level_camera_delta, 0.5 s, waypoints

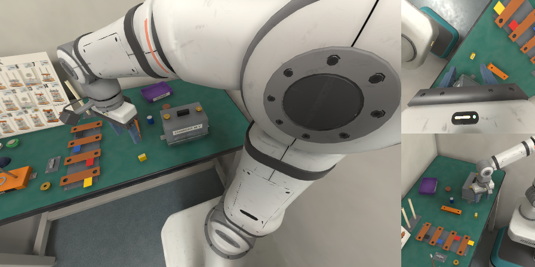R -216 369 304, 0 100 0, -89 -1 46, 58. Camera 554, 0 77 64, 100 0 0

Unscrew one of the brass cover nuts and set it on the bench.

R541511578500616501477
